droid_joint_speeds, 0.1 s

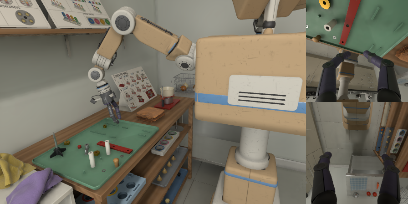R joints 140 -10 -100 90 -67 49 106, 283 15 329, 0 0 -100, 0 100 0, 126, tips 0 -74 146, 0 74 147. L joints 37 138 -118 97 -20 48 -96, -102 594 145, 14 -27 -95, 90 44 0, 32, tips 0 25 146, 0 -24 146. Torso joints 545. Base. Camera -770 26 518, 83 46 -33, 47 -88 -5

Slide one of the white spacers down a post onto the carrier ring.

[0.00, 0.00, 0.00, 0.00, 0.00, 0.00, 0.00, 0.00, 0.000, 0.000, 0.000, 0.000, 0.000, 0.000, 0.31, -0.15, -0.73, -0.57, 0.18, 0.26, -0.47, 0.75, 0.000, 0.000, 0.000, 0.000, 0.000, 0.000, 0.000, 0.000, 0.000, 0.00]
